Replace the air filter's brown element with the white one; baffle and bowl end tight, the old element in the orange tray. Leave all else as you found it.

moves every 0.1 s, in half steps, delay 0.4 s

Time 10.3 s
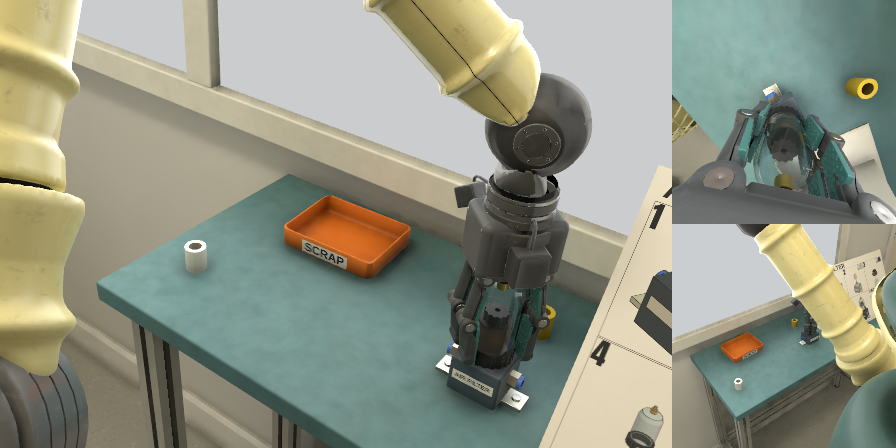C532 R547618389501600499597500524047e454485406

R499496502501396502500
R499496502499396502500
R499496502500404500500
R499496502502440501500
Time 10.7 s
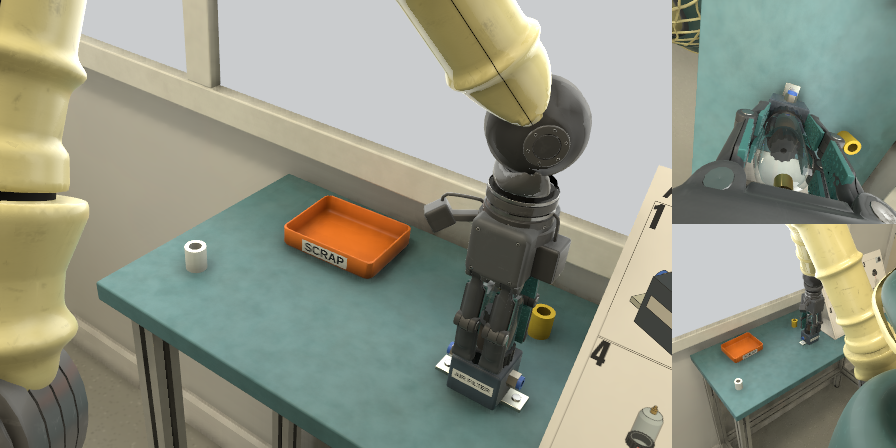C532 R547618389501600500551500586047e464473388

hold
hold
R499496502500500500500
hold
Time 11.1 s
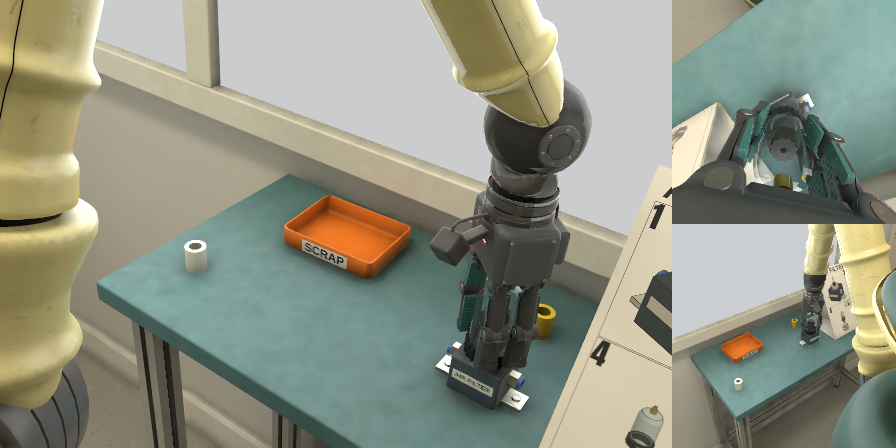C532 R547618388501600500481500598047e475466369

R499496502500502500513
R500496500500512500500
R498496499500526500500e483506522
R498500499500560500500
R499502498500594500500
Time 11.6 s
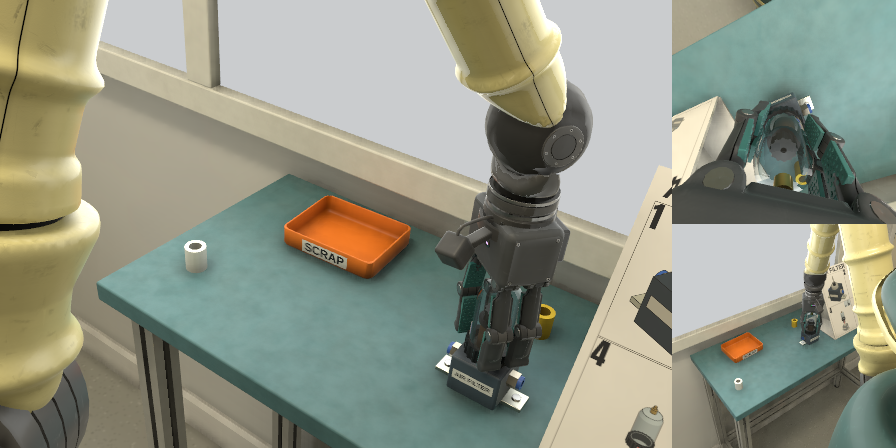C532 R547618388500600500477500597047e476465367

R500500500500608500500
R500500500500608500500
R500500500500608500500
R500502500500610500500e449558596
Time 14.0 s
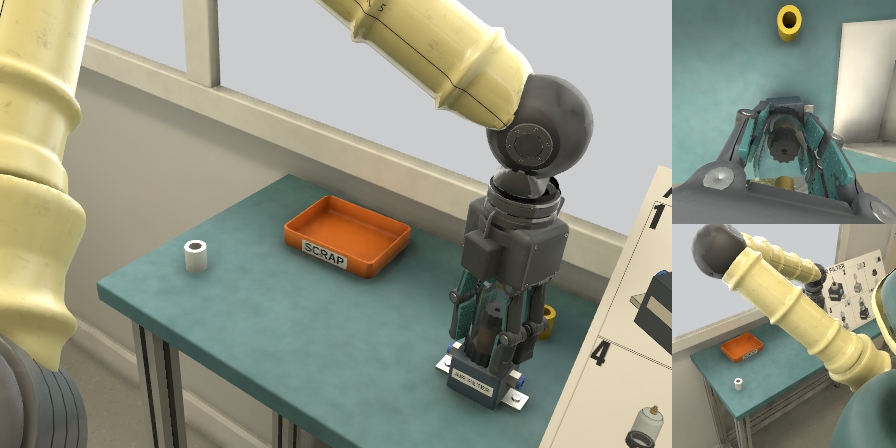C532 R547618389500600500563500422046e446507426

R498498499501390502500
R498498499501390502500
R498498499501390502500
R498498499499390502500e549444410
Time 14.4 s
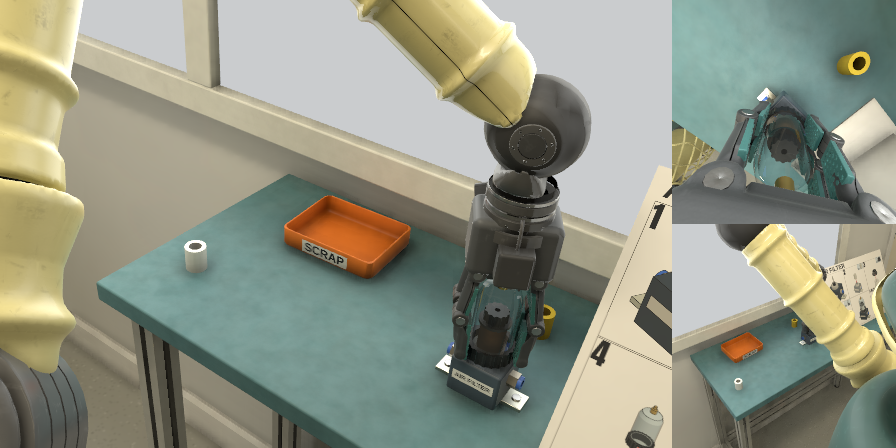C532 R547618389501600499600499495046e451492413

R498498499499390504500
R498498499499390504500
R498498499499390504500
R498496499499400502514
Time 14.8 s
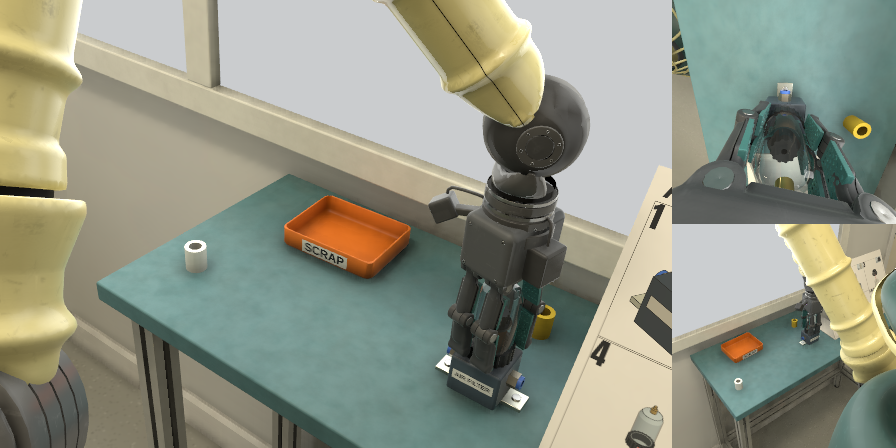C532 R547618389501600500571499570046e460477395

hold
R498498499499502502500
R499500502499556502500e472516552
R500500500500594500500
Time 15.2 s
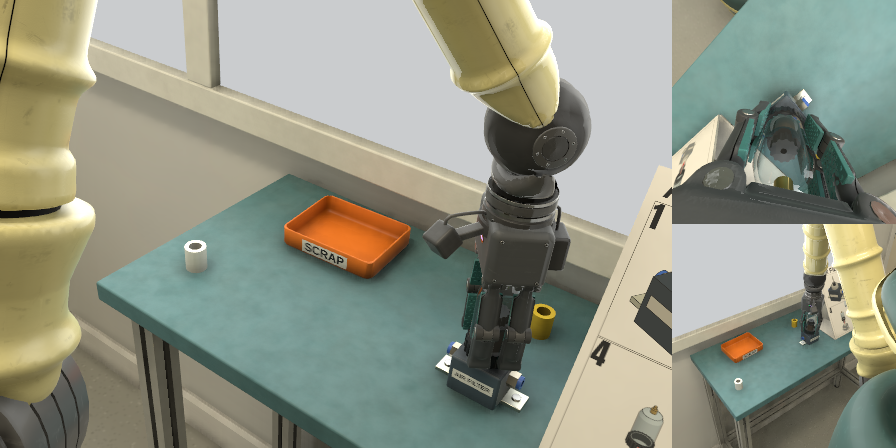C532 R547618388501600500496500600046e471468375

R500500500500608500500
R498500499500608500500
R500500500500608500500
R499500502500610500500
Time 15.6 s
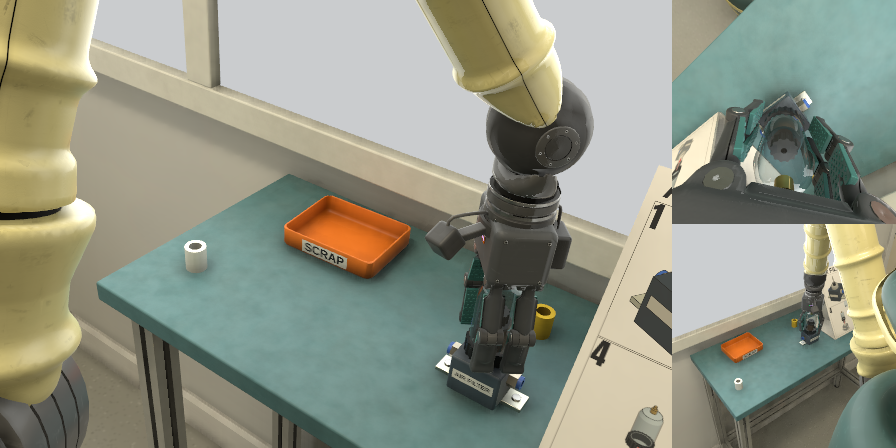C532 R547618388500600500510500599060e472467374

R499500502500610500500
R499500502500608500500e458568588
R500500500498608499500
R500500500498608499500
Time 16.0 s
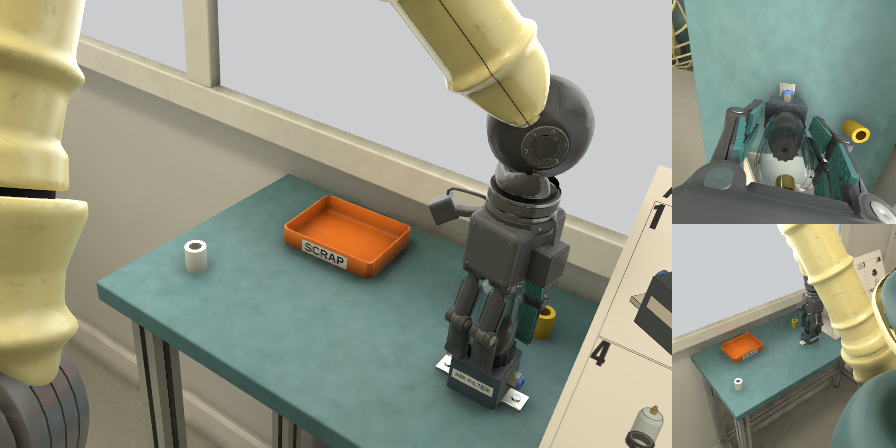C532 R547618388500600500581500559060e461477394

R501500498500608500500
R501502498501610498500e478568560
R500502500501610498500
R498500501500608500500e483570551
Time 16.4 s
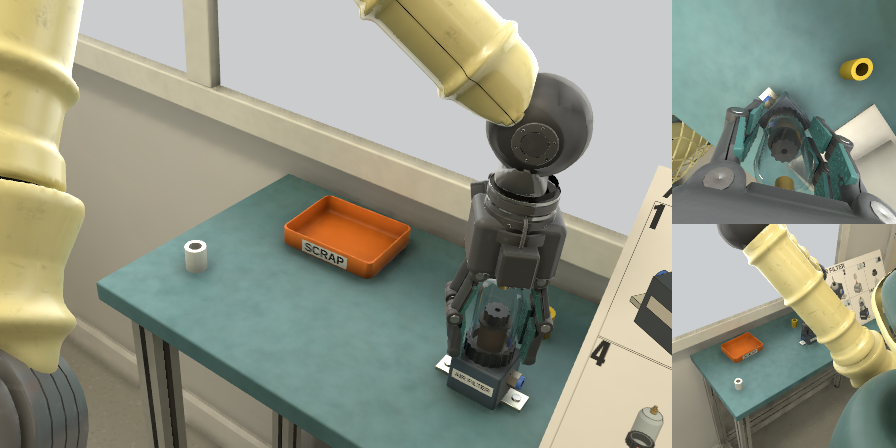C532 R547618389500600500598500480060e451491413

R499500498500608500500
R500500500500600500460
R500500500500554500460
R500500500500498500460e501504502
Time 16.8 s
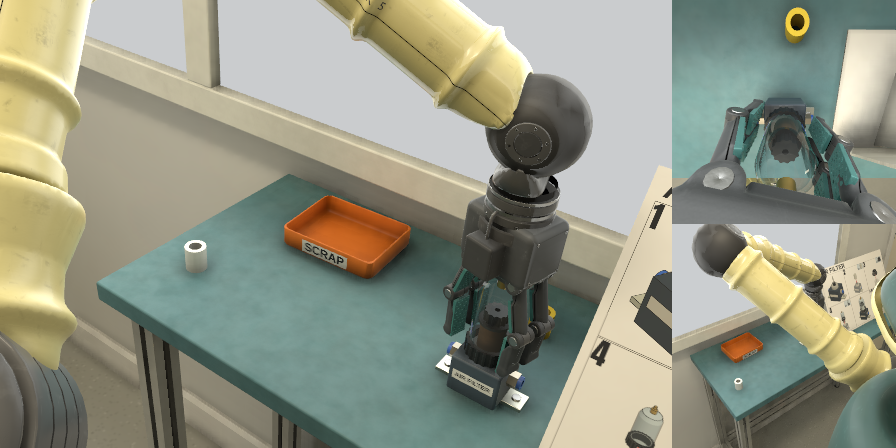C532 R547618389500600500551500414060e446506426

R500500500500444500490e504474485
R498500501500406500490
R498500501500390500490e513434454
R498500501499388502500
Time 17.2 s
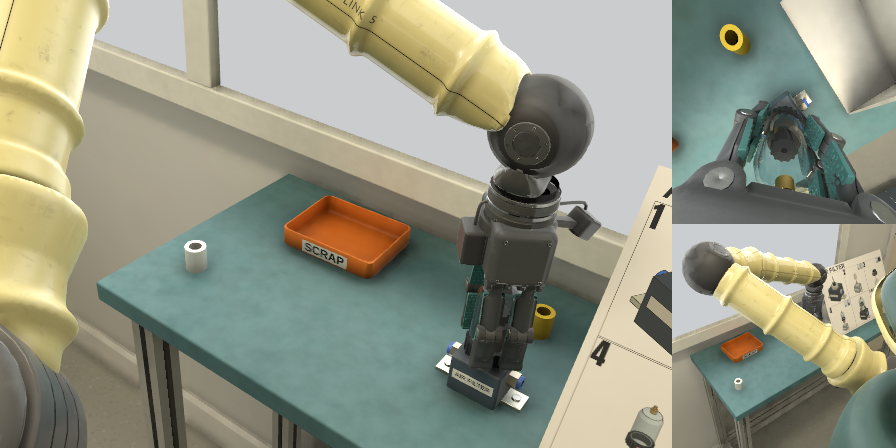C532 R547618389500600500500500400048e444517433

R498500499499388502500e523432444
R498500499501388502500
R498500499501388502500e528430433
R498500499501388502500
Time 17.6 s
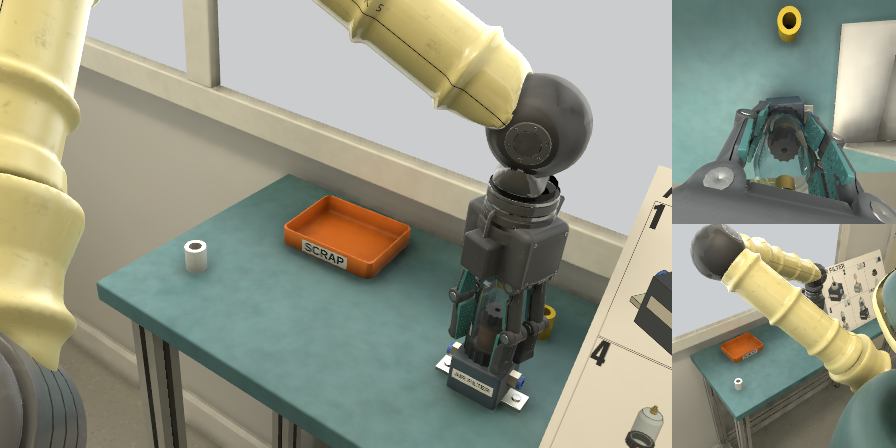C532 R547618389501600500563499422047e445508427

R498500499501388502500
R498500499501388502500
R498498499501390502500e546438413
R498498499499390504500
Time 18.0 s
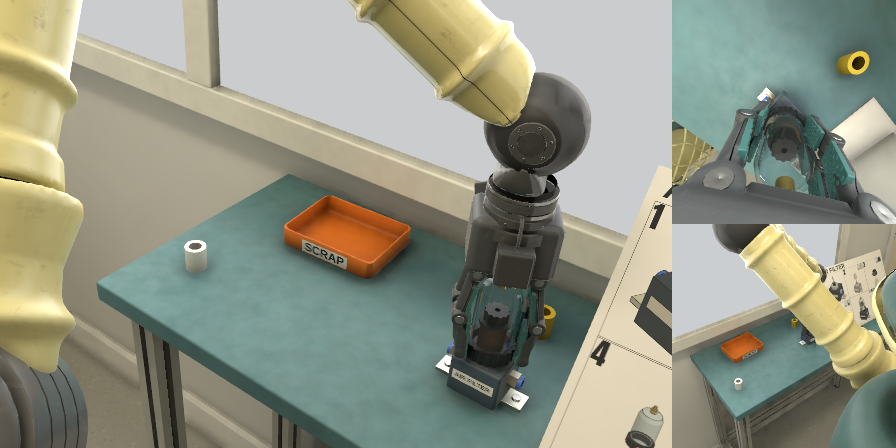C532 R547618389501600499600499494047e450493415

R498498499499390504500
R498498499499390502500
R498498499499390502500
R498498499499398502500
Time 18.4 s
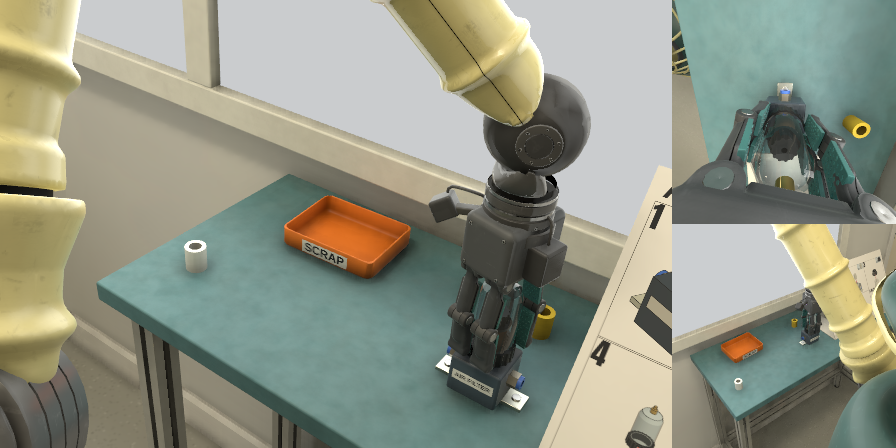C532 R547618389501600500571499570047e458478397

R498498499499436502500
hold
hold
hold
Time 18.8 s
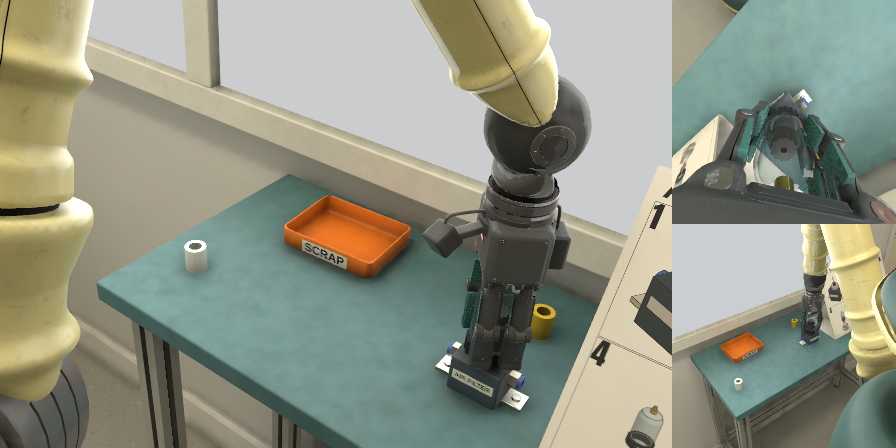C532 R547618388501600500496500600047e470468376

R498498499499510502513
R498498499499526502500
R500498500500562500500
R500498500500594500500
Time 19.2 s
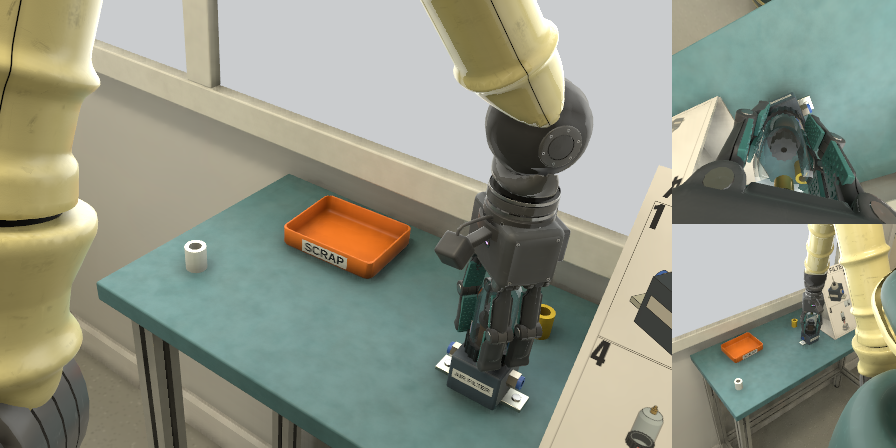C532 R547618388500600500477500597047e474466369

R499500502500606500500
R499500502500608500500
R500500500498610499500e446556601
R498500499498610499500
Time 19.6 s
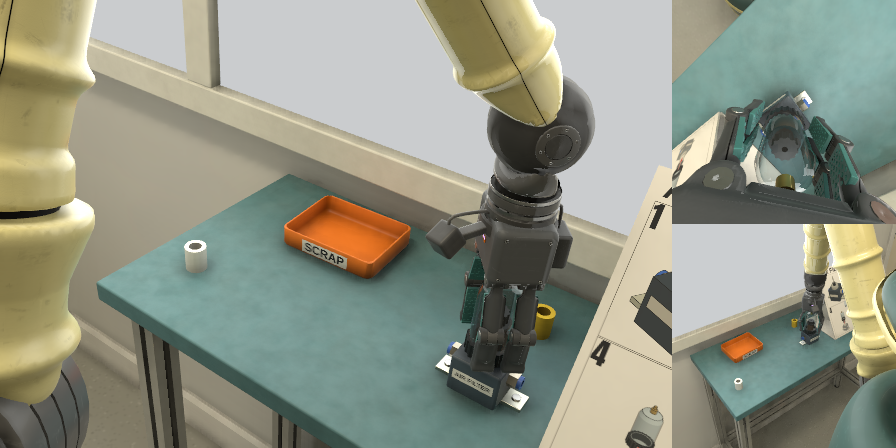C532 R547618388500600500510500599060e471468375

R498500501500608500500e457564592
R500500500500608500500
R500502500500608500500
R500502500501608498500
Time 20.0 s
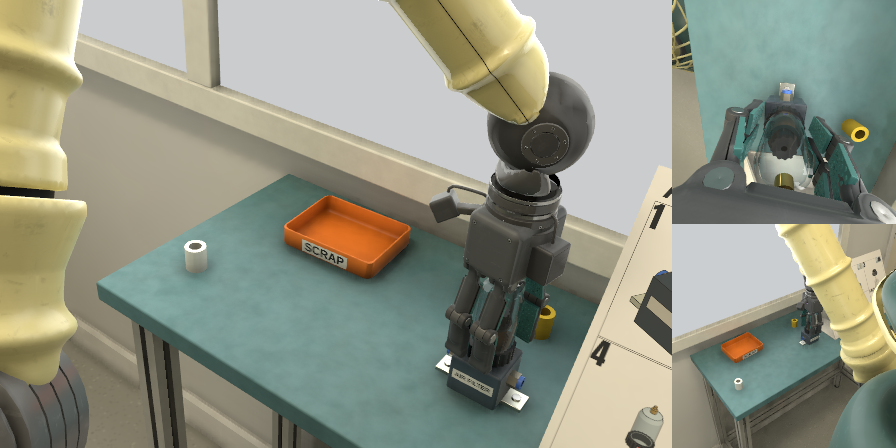C532 R547618389500600500581500559060e459477395

R501500498501610498500e473572565
R501500498500610500500
R499500502500608500500
R500500500500608500500e484568549
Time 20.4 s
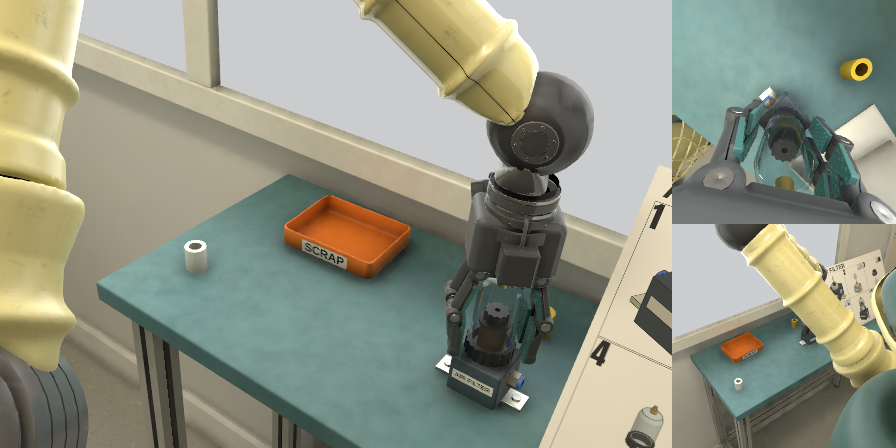C532 R547618389500600500598500480060e451492414

R498500499500610500500
R500500500500600500460e491562539
R500500500500552500460
R498500499500496500460
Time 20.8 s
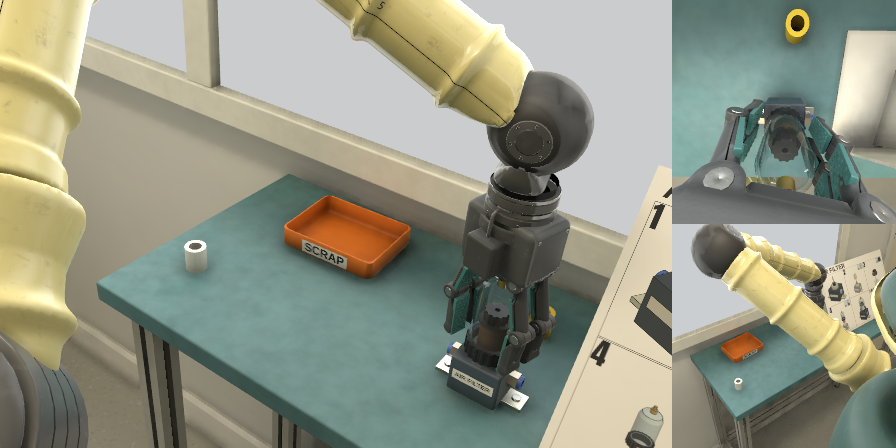C532 R547617389500600500551500414060e445507426

R499500502500444500490
R498500501500406500490e511444464
R498500501499390502490
R498500501499388502500e516432451
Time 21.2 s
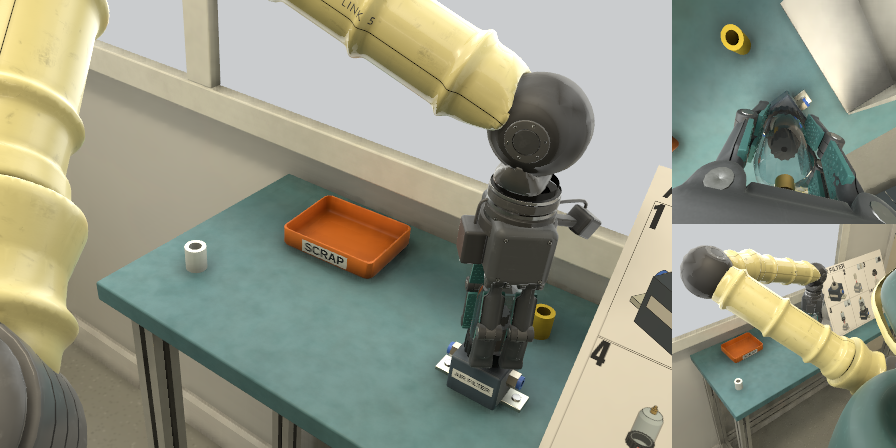C532 R547618389500600500500500400046e443519434

R498500501501388502500
R498500501501388502500e524430440
R498498501501386502500
R498498501501386502500
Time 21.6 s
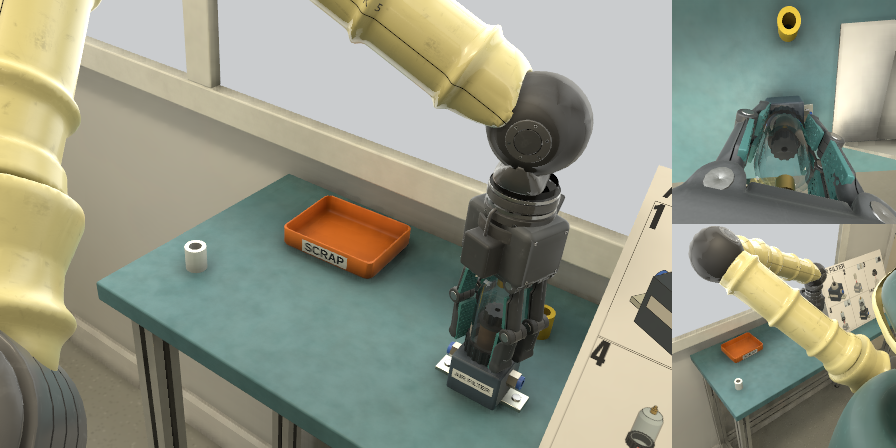C532 R547618389500600499562499422046e445509428

R498498501501388502500e538428421
R498498501501388502500
R498498501501386502500
R498498499501386504500e552438407
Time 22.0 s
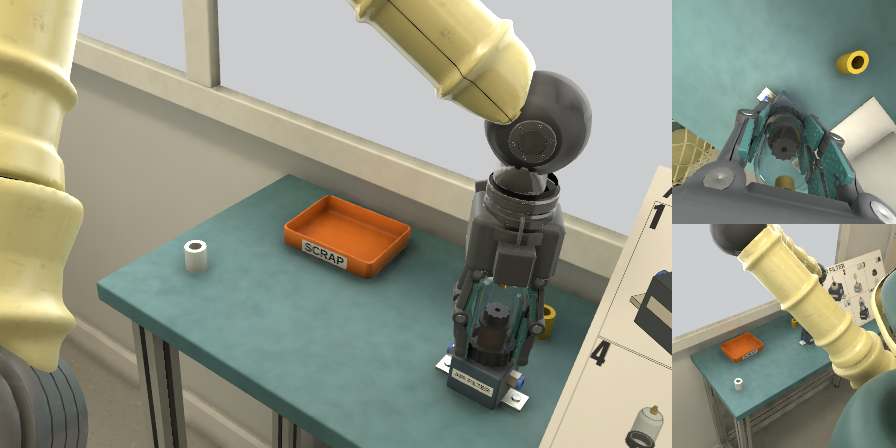C532 R547618389501600499600499494046e449494416

R498498499501388504500
R498498501501388504500
R498498501499388502500
R498498501499398502514
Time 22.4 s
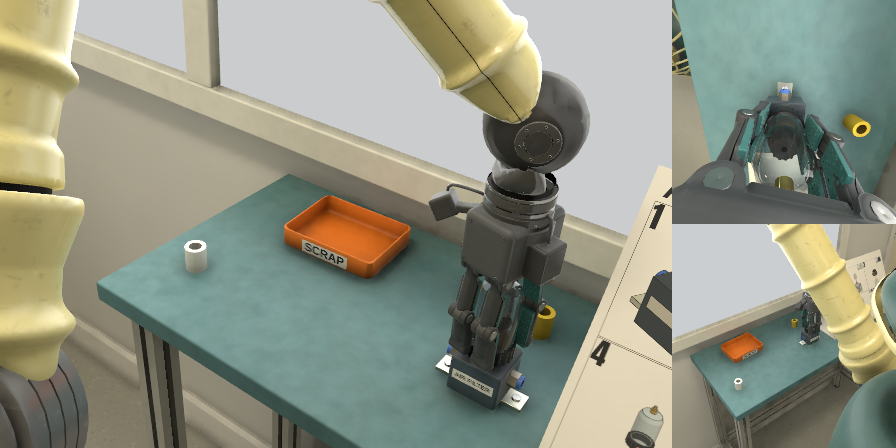C532 R547618389501600499571499570046e457479398

R498498501499438502500
R498498501499488502500
R499498502500544500500
R500498500500584500500e457526575
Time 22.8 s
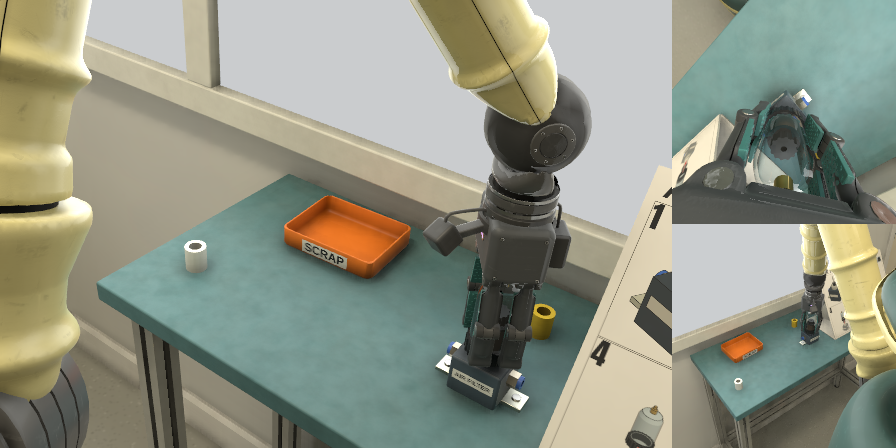C532 R547618388501600500496500600046e469469378

R498500499500600500500
R498500501500602500500
R500500500500602500500
R500500500500602500500
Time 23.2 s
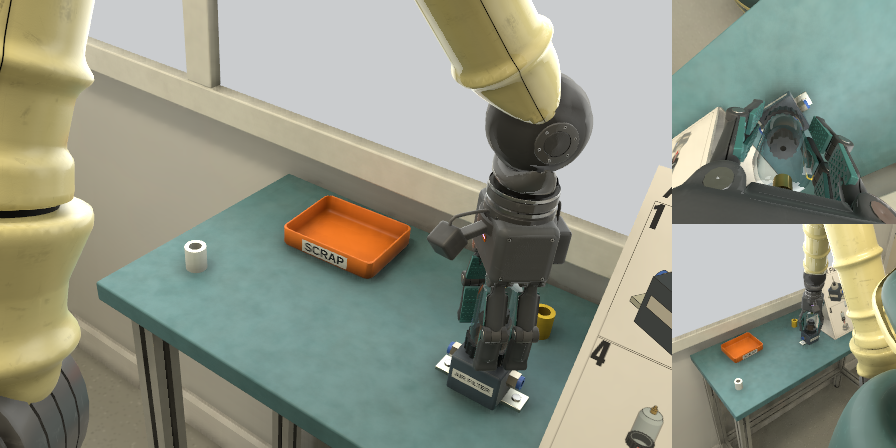C532 R547617389500600500503500600060e470467375

R500502500500602500500
R498502499500602500500e461564582
R499500502500602500500
R499500502500602500500
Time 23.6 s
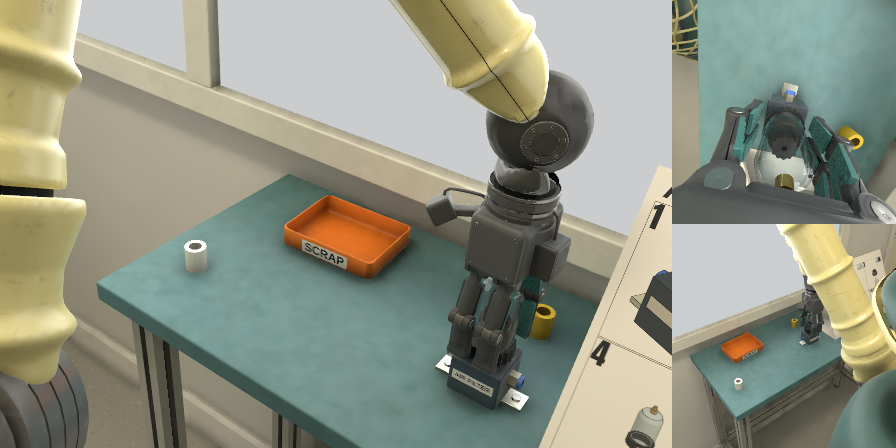C532 R547617389500600500572500569060e460476394

R501500498500602500500
R501500496500602500500e476568562
R500500500498602499500
R498500501498602499500
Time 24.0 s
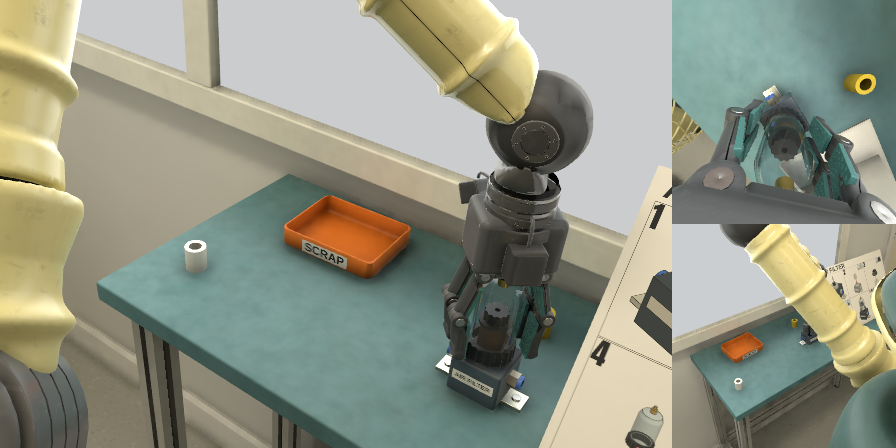C532 R547617389500600500600500498060e451490411

R498500499500602500500e485560544
R501502498500602500500
R500502500500602500500e491560539
R500500500500594500460
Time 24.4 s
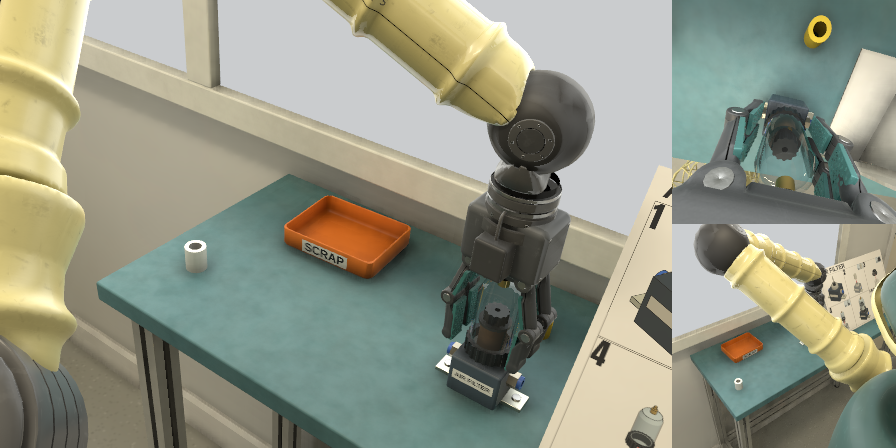C532 R547617389500600500570500428060e446505424

R498500499500556500460
R500500500500508500460
R499500502500454500490e501478488
R499500502500414500490
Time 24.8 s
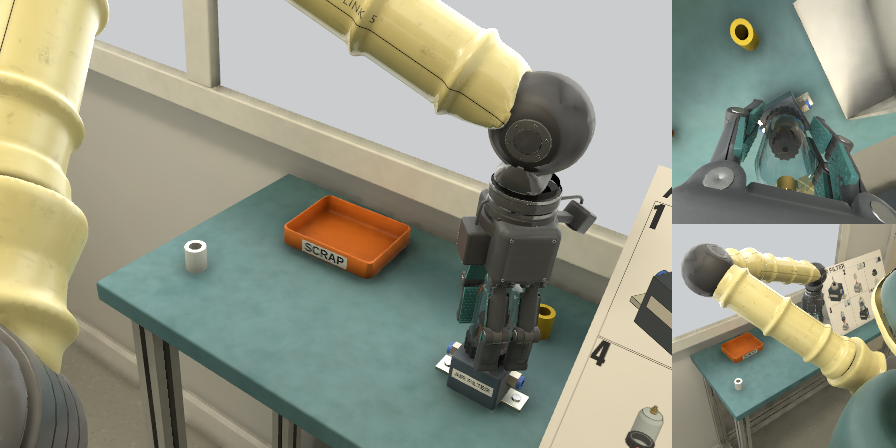C532 R547617389500600500500500400060e443518433

R498500501500398500490e506442464
R497500503502396501500
R497500503502394501500e513438456
R498500501502394501500
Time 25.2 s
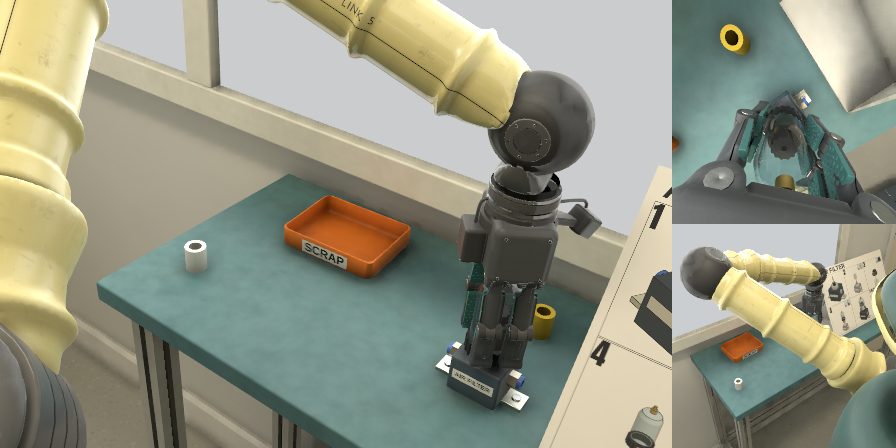C532 R547617389500600500507500400047e443519435

R497500503499394502500
R498500501499394502500
R498500501501394502500e527432435
R498498501503394503500
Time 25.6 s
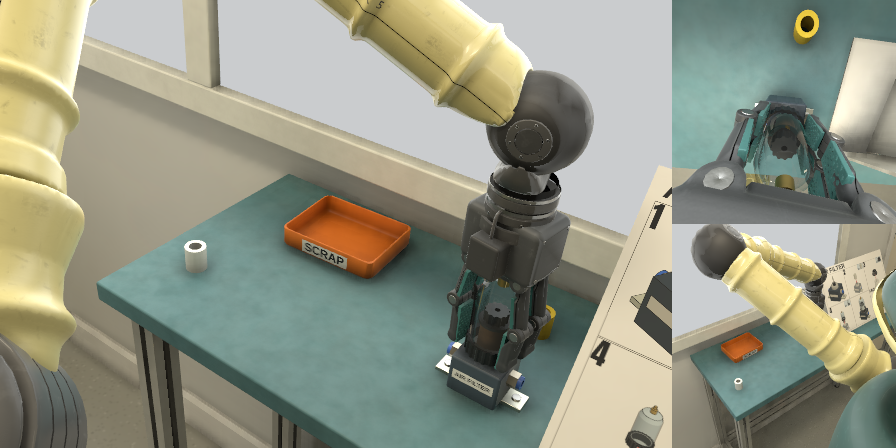C532 R547617389501600500575499434047e445507426

R498498501501396502500
R498498501501396502500e539434422
R498498501501394502500
R498498501501394504500
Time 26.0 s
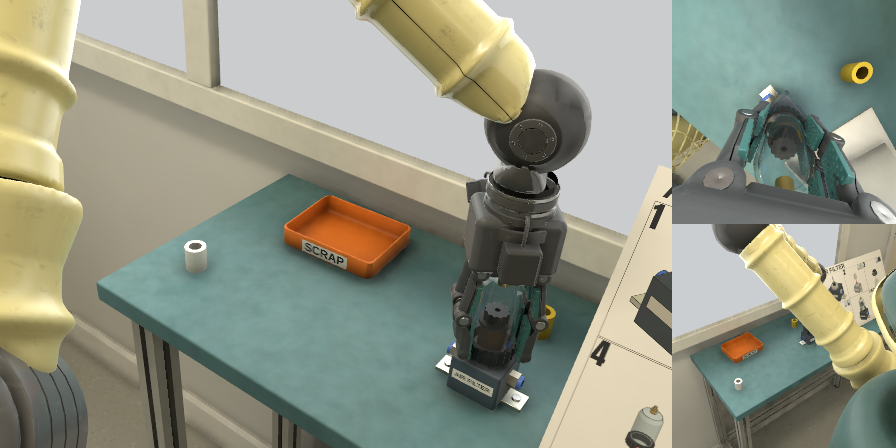C532 R547617389501600499600499506047e449493414

R498498499501394504500
R498498499499394502500e549454412
R498498499499394502500
R498498501499402502500
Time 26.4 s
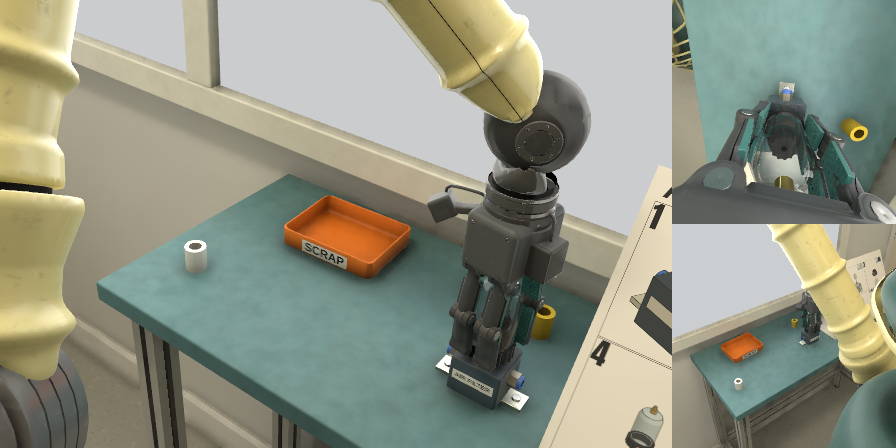C532 R547617389501600500567500574047e457479398

R498498501499438502500
hold
hold
R498496501502502501513
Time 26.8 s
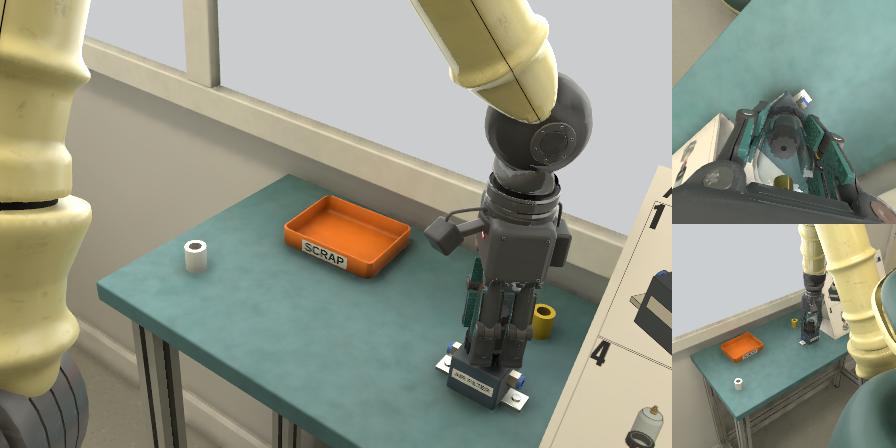C532 R547617389500600500495500600047e468469379

R498496499500512500500
R498498499500546500500
R499500502500582500500e457530575
R500500500500600500500
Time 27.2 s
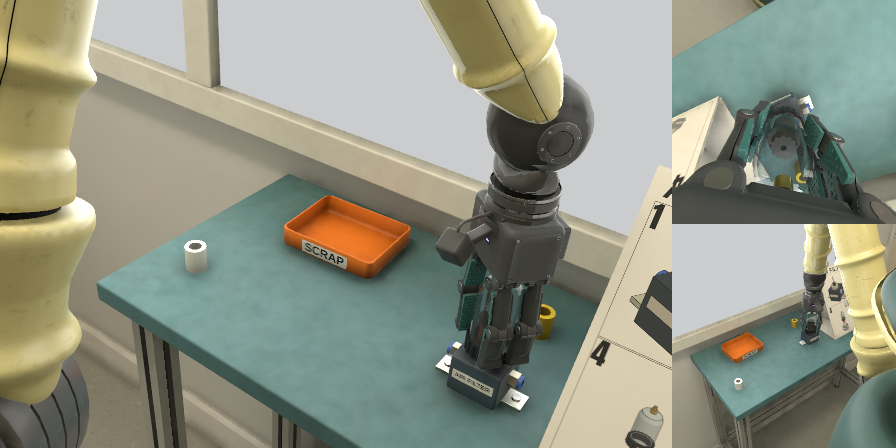C532 R547617389500600500478500598047e472467372

R500500500500604500500
R500500500500602500500
R500500500500602500500
R500500500500602500500
